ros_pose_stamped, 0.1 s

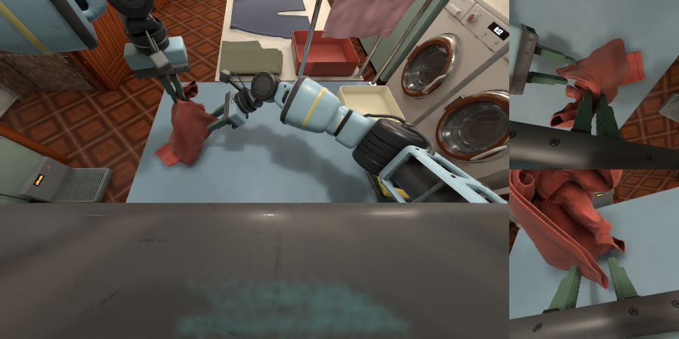R 554 136 896, -2 82 -57, 100 2 -2, 40. L 533 197 1011, 1 0 -100, -26 97 -1, 8. Base. Head 0 63. Camera 165 0 1317, 45 0 -89, 0 -100 0
right_pose: {position: {x: 0.5542, y: 0.1360, z: 0.8958}, orientation: {x: -0.626, y: -0.628, z: -0.318, w: 0.336}}
right_gripper: {position: 0.0402}
left_pose: {position: {x: 0.5334, y: 0.1973, z: 1.0108}, orientation: {x: -0.129, y: 0.992, z: -0.002, w: 0.005}}
left_gripper: {position: 0.0076}
base: {forward: 0.0000, left: 0.0000, turn_left: 0.000}
head: {pan: -0.001, tilt: 1.101}

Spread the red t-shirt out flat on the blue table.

right_pose: {position: {x: 0.5541, y: 0.1360, z: 0.8958}, orientation: {x: -0.626, y: -0.628, z: -0.318, w: 0.336}}
left_pose: {position: {x: 0.5335, y: 0.1973, z: 1.0107}, orientation: {x: -0.129, y: 0.992, z: -0.002, w: 0.005}}
left_gripper: {position: 0.0071}
base: {forward: 0.0002, left: -0.0001, turn_left: 0.000}
